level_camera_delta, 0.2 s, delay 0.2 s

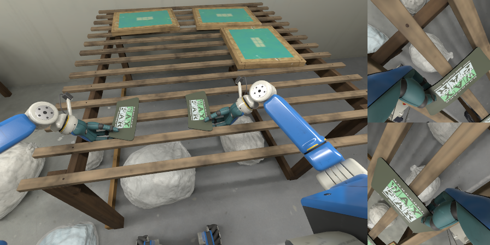R 92 519 440, -97 21 -13, 20 98 7, 0, tips 15 40 124, 21 53 125, 4 53 124. L -252 519 389, 96 21 19, 21 -98 0, 0, tips 15 -39 124, 21 -51 126, 4 -53 125. Base. Head -8 50. Camera 532, 0 77 64, 100 0 0

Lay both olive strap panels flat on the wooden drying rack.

R500500500500500500505t500495500i500504500m500505500 L500500500500500500505t500505500i500495500m500496500 B500500500
